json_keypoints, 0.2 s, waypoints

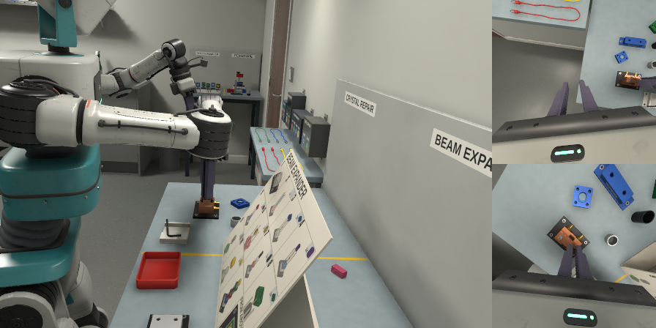R 424 59 67, 0 0 -100, 38 -93 0, 8. L 437 330 213, 31 2 -95, 5 -100 0, 28. Base. Camera 208 -932 497, 30 90 -31, 95 -30 6
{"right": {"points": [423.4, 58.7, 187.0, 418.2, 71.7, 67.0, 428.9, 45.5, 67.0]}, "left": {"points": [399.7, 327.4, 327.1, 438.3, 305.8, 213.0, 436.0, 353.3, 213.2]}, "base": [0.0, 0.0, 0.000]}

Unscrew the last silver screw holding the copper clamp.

{"right": {"points": [423.4, 58.5, 186.9, 415.7, 64.8, 66.9, 431.4, 52.1, 67.0]}}
